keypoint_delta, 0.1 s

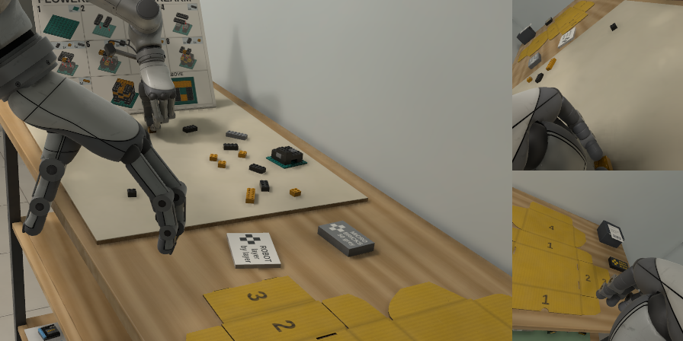R -117 318 600, 0 100 0, 100 0 -2, 104, tips 9 -10 133, 25 112 135, 7 113 135, -11 113 131. L -189 579 1570, 1 100 -2, -46 2 89, 2, tips 17 -37 122, 19 -62 124, 7 -47 78, -11 -44 69. Base. Camera 598, 3 39 92, 100 -8 0

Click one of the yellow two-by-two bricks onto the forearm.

R500500500500500501500500501 L501485500503501496498501504t501492498i501505498m500500497r500500497
